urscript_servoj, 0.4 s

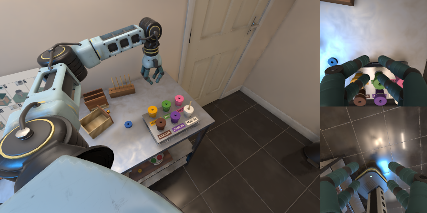R joints 77 74 -77 87 -94 90 -37, 479 -450 976, 0 -1 -100, -64 -77 0, 48, tips 19 -32 131, 19 32 132, -19 32 131, -19 -32 131. L joints 86 63 -79 87 -92 98 -4, 507 373 1025, -1 0 -100, 88 -47 -1, 13, tips 19 15 131, 19 -15 131, -19 -14 131, -19 15 131. Torso joints 725. Base. Head 36 50. Camera 116 45 1421, 52 38 -77, 59 -81 0
servoj([1.3449, 1.2835, -1.3412, 1.5262, -1.6439, 1.5777, -0.6466]) # right
rq_move(145) # right
set_thumb([0.019, -0.032, 0.131]) # right
set_index([0.019, 0.032, 0.132]) # right
set_middle([-0.019, 0.032, 0.131]) # right
set_ring([-0.019, -0.032, 0.131]) # right
servoj([1.5082, 1.1060, -1.3872, 1.5235, -1.6017, 1.7018, -0.0784]) # left
rq_move(225) # left
set_thumb([0.019, 0.015, 0.131]) # left
set_index([0.019, -0.015, 0.131]) # left
set_middle([-0.019, -0.014, 0.131]) # left
set_ring([-0.019, 0.015, 0.131]) # left
set_torso([0.725])
set_base([0.000, 0.000, 0.0000])
set_head([0.6256, 0.8715])

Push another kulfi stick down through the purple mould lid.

servoj([1.3452, 1.2827, -1.3413, 1.5257, -1.6445, 1.5784, -0.6463]) # right
rq_move(144) # right
set_middle([-0.019, 0.032, 0.132]) # right
servoj([1.5351, 1.1510, -1.4138, 1.2611, -1.6248, 1.6808, 0.1459]) # left
set_middle([-0.019, -0.015, 0.131]) # left
